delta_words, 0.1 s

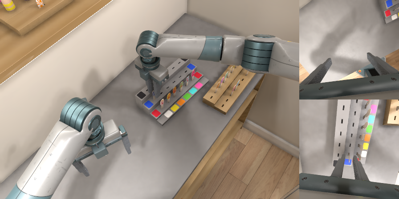R -51 848 620, 0 100 0, 71 0 -71, 28. L -190 739 293, 0 100 0, 88 0 48, 128. Base. Camera 952, -7 82 57, 100 8 0

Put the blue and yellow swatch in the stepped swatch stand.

R right 3 up 25 away 2 tipaway 0 L right 0 B500500500
